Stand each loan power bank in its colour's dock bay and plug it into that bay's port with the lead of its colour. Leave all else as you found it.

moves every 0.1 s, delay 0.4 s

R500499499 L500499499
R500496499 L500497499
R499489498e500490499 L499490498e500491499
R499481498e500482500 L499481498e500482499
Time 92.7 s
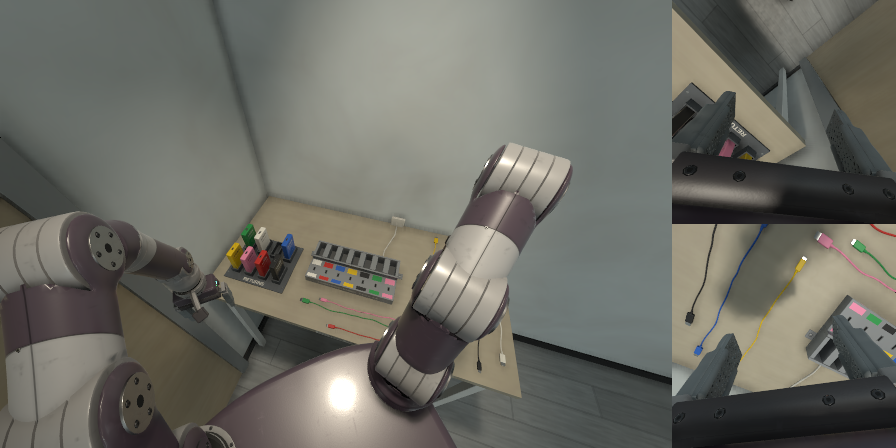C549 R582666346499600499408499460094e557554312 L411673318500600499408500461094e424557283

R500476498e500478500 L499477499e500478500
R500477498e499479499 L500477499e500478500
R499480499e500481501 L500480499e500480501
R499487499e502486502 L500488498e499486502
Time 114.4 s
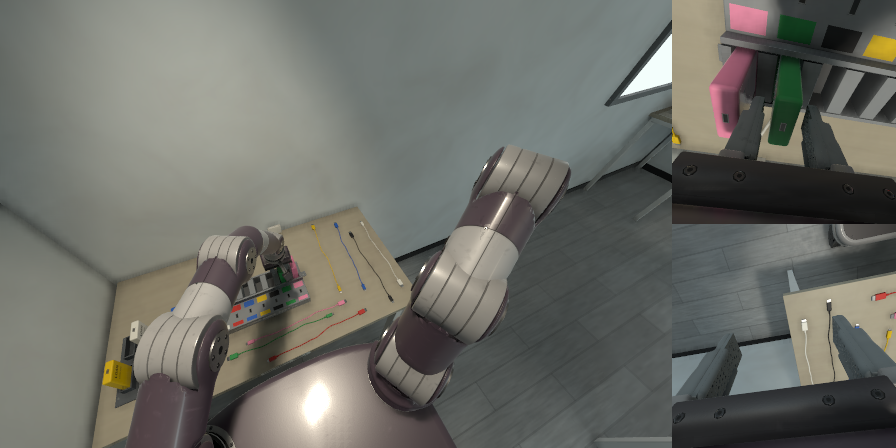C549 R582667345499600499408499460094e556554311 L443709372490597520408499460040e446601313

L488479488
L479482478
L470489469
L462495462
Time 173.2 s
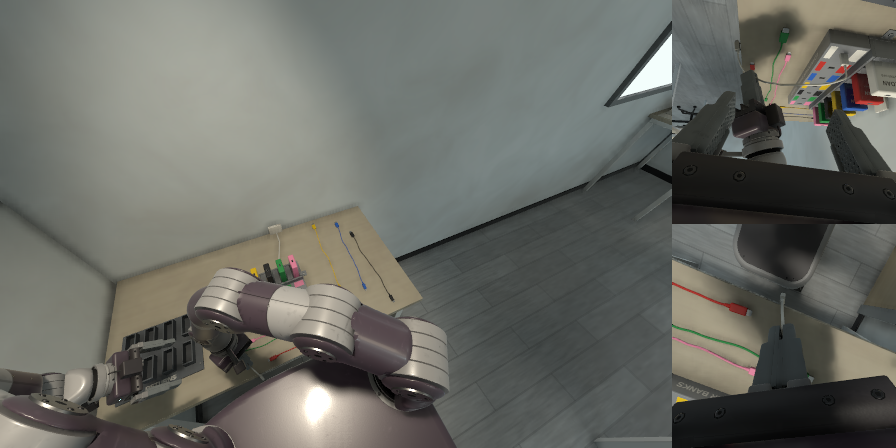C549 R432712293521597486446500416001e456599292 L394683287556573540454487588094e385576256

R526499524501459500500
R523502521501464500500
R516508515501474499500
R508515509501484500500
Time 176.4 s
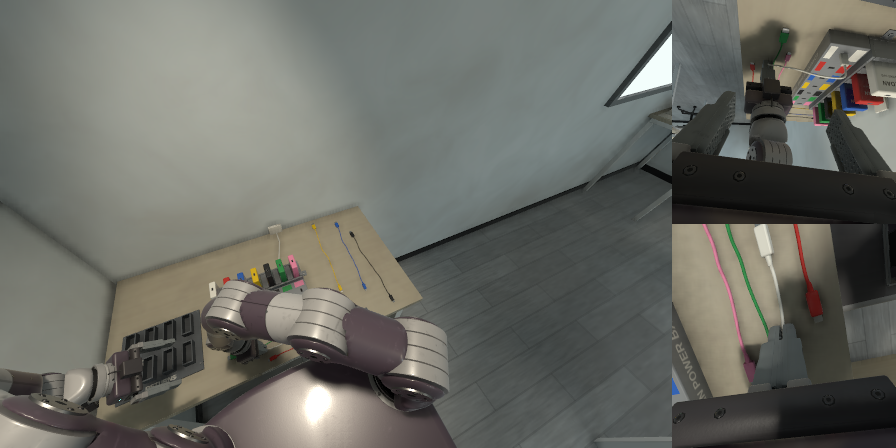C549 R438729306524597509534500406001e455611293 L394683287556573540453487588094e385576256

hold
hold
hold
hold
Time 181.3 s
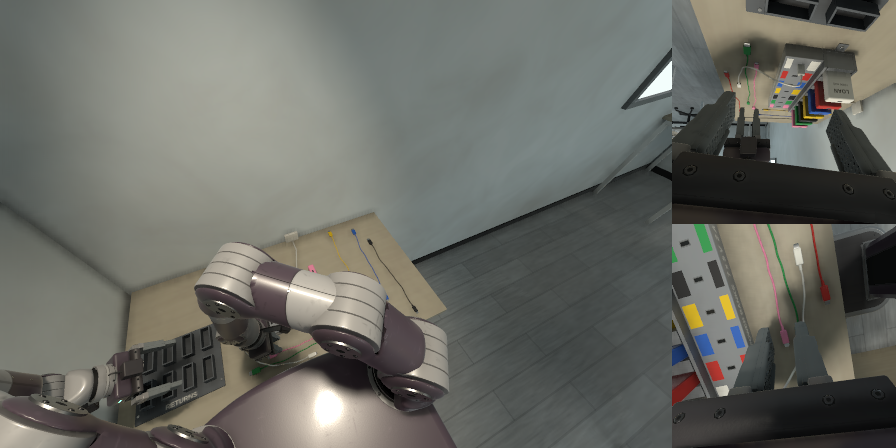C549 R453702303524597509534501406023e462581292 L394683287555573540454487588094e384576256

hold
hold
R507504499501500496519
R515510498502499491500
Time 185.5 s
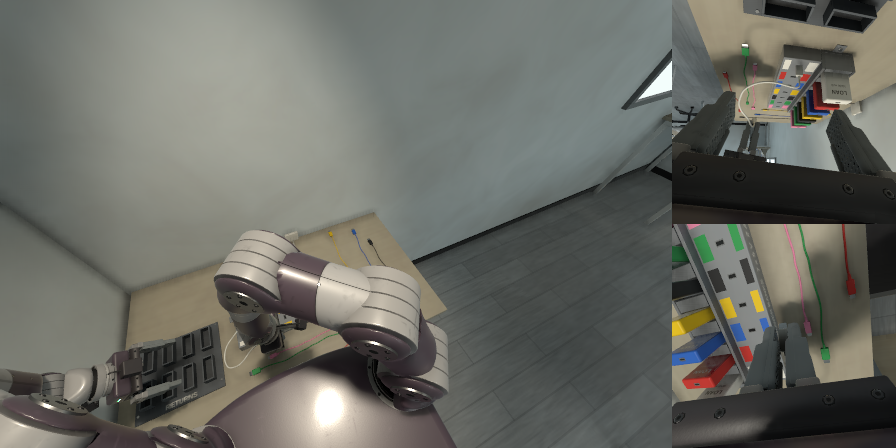C549 R454693309499598520532520407011e476570291 L394683287556573540454487588094e385576256

R447473514484492520500
R446483511484492518500
R449495509487493514500
R456506511490494510500
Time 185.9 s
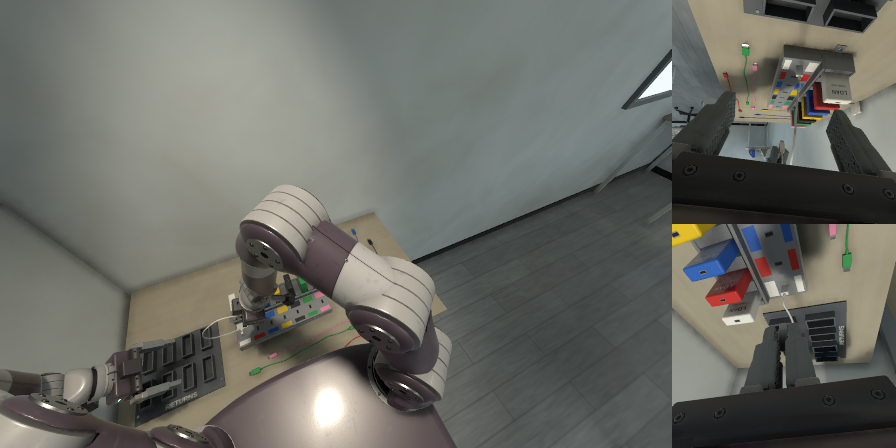C549 R432676316460591503530516406011e482560300 L394683287555573540453487588094e385576256

R476518517494497506500
R497529523497499503500
R513535526
R522538526
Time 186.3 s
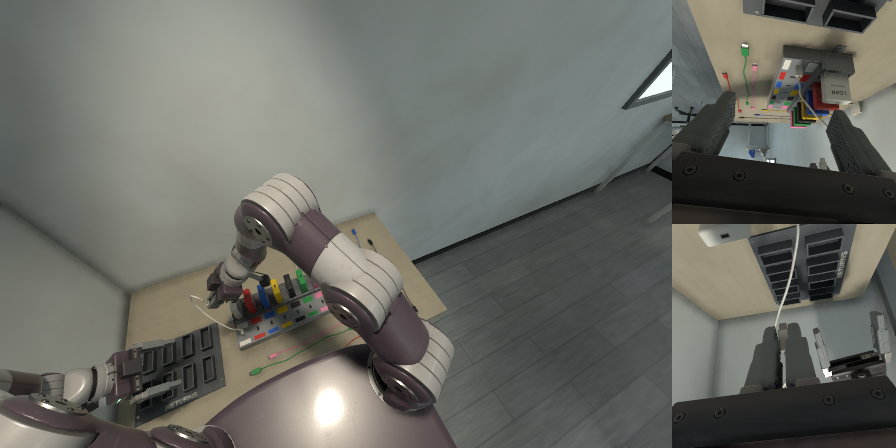C549 R409669321440577478538503407011e477567311 L394683287555573540453487588094e385576255

R522536520
R517531513
R512522506
R507513502
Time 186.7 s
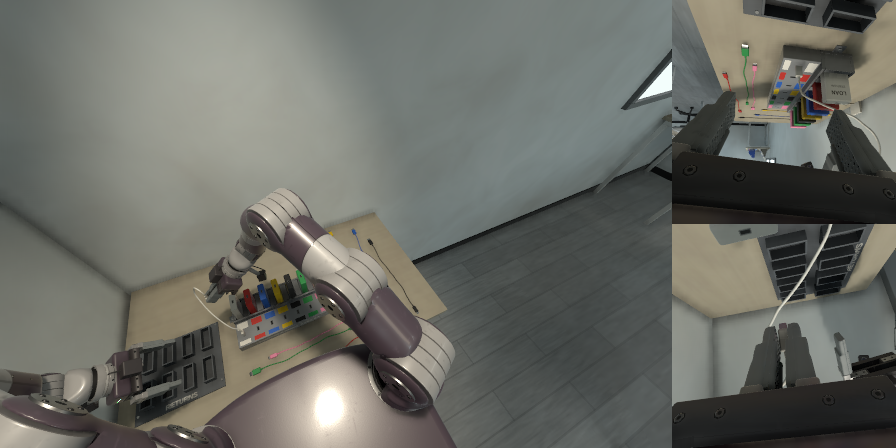C549 R406680330437571470541499409011e474582321 L394683287555573540453487588094e385576255

R504506501
hold
hold
hold
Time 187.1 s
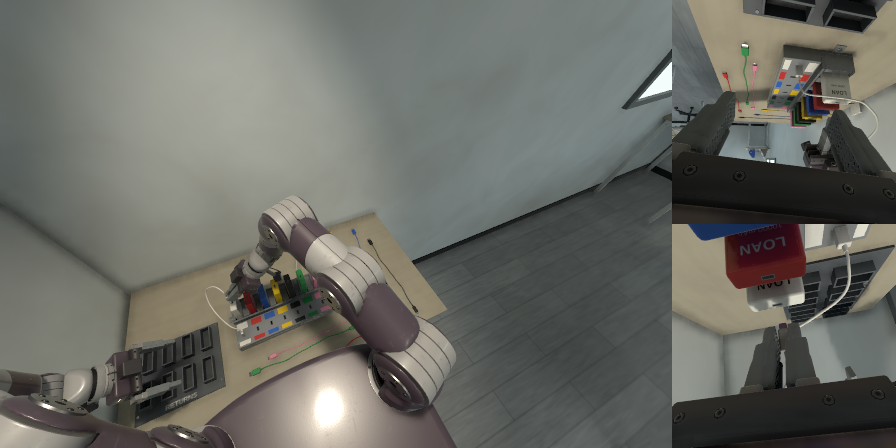C549 R413693336436571471541499409011e476593328 L394683286555573540453487588094e385576255

R501503500501500500500
R500506501
R500504501
R501501500500500501500
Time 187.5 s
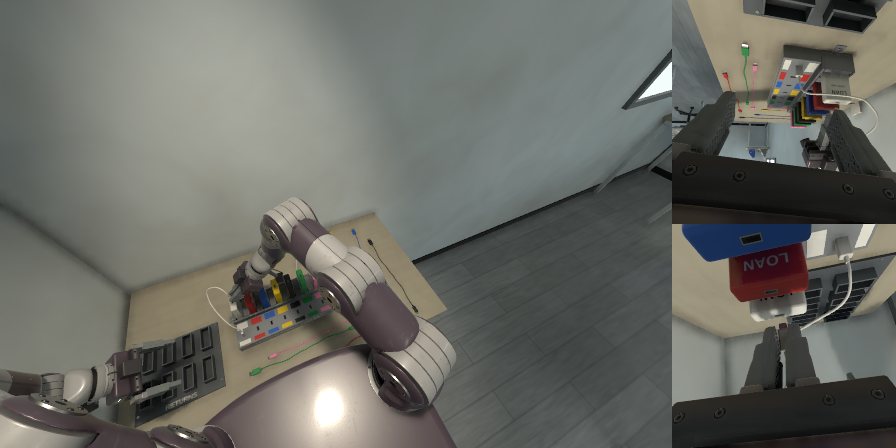C549 R413695337437572471541499409011e476594329 L394683286556573540453487588094e385576255

hold
hold
R500500499
R499502498
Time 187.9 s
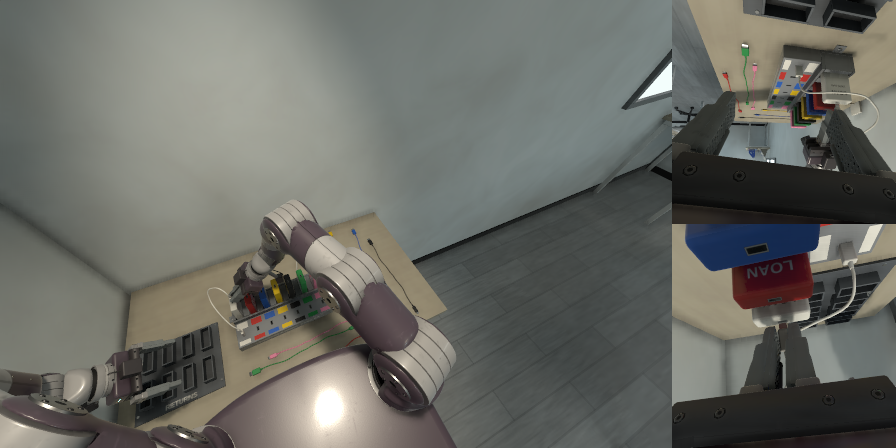C549 R413697337437572472541500409011e476596329 L394683286556573540453487588094e385576255

R500503499
R501503499
R502504499
R502505499
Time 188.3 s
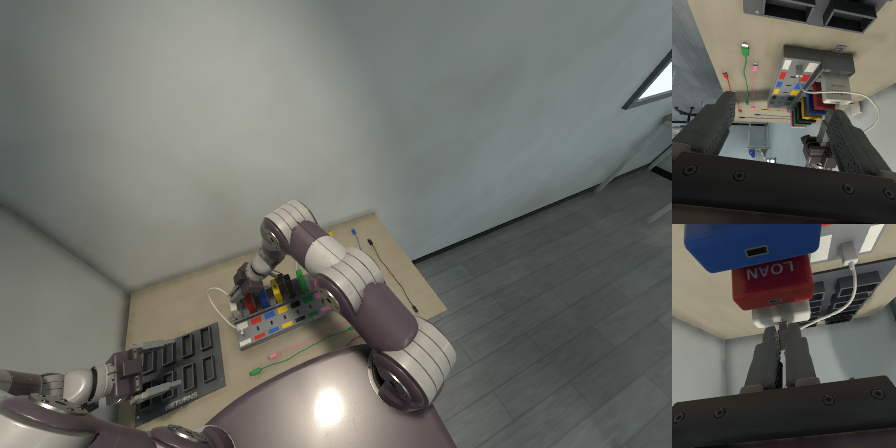C549 R413698337436571471541500409011e475596329 L394683286555573540453487588094e385576255

hold
R502504499
hold
hold
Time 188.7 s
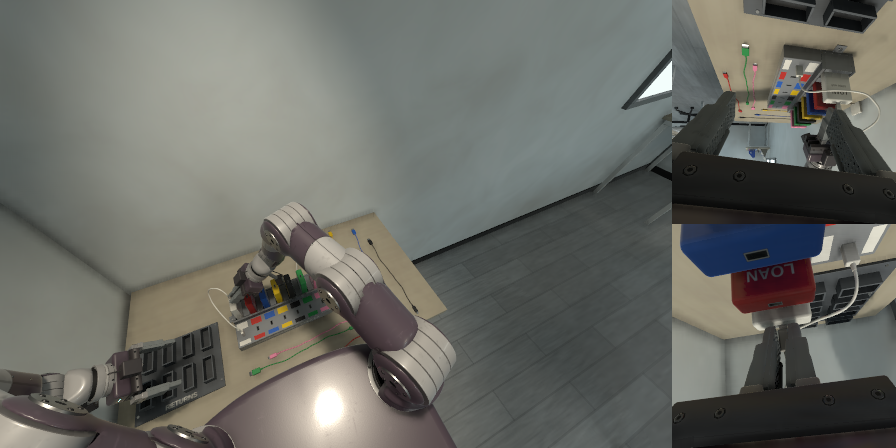C549 R412698337436571471541500409011e475597329 L394683287555573540453487588094e385576256

R501505499
R501506499
R502508499
R502508499
R501507499
hold
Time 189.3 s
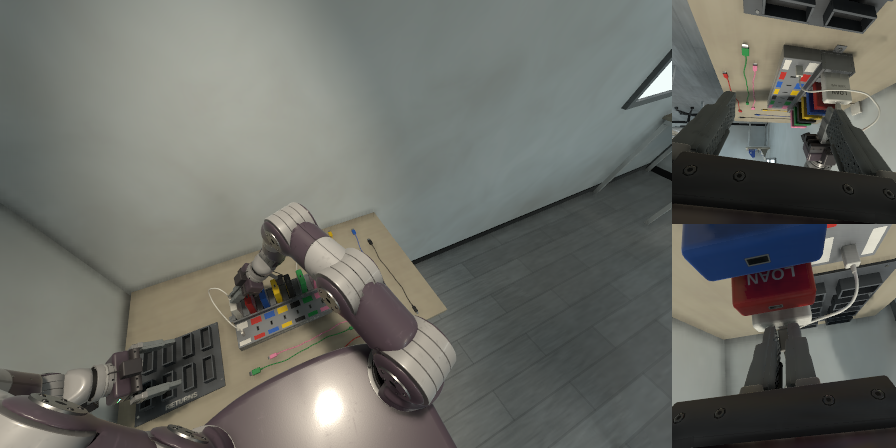C549 R412699337435571471541500409011e475598330 L394683287555573540454487588094e385576256

hold
R501503499500500499500
R501500499500500500510
R501499499500500500509
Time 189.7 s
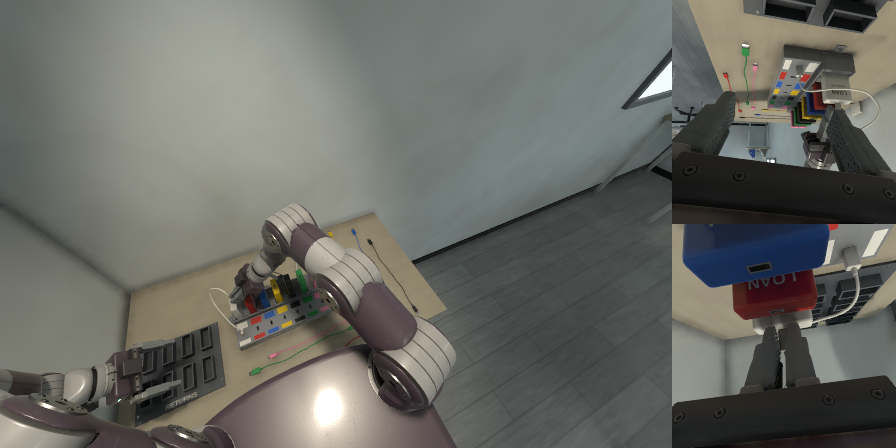C549 R412700338435570471541500409011e475599330 L393683287555573540454487588094e384576256

hold
hold
hold
R502496499
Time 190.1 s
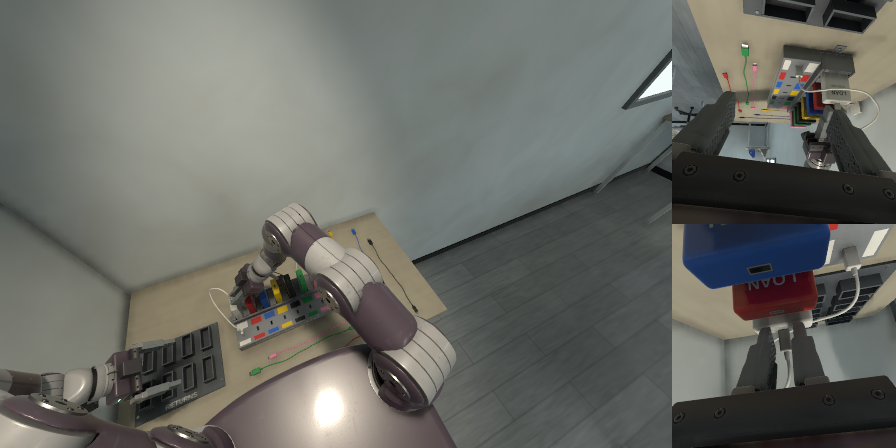C549 R413700337435570471541500409021e475599330 L394683287556573540453487588094e385576255

R502494500500500499480
hold
hold
R501498499
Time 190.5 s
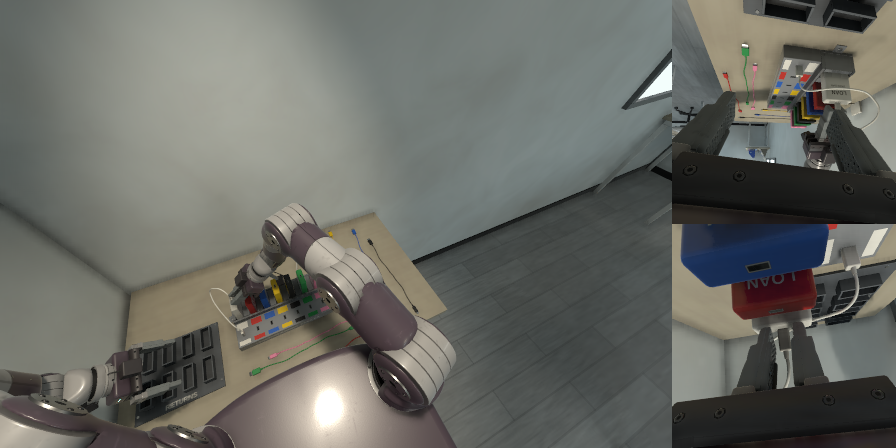C549 R413699337435570471541500409020e475599330 L394683286555573540453487588094e385576255

hold
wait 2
R501502499
R502505499
R502506500
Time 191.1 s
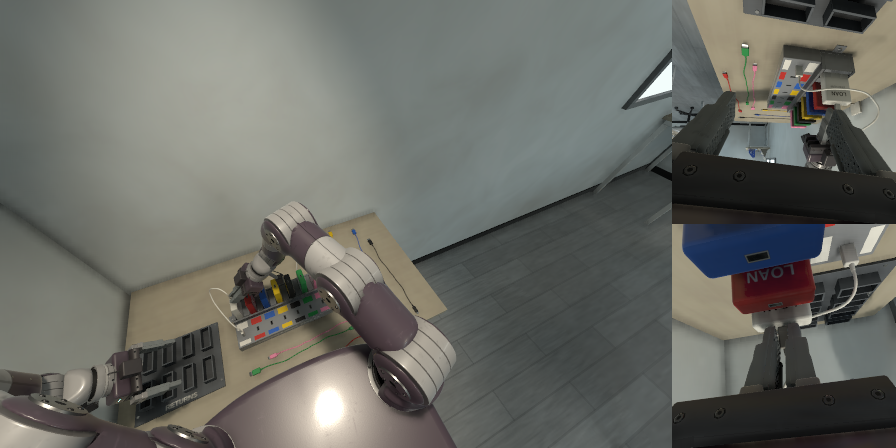C549 R413698337436571471541500409011e475597329 L394683286556573540453487588094e385576255

R502509500500501500500
hold
hold
hold
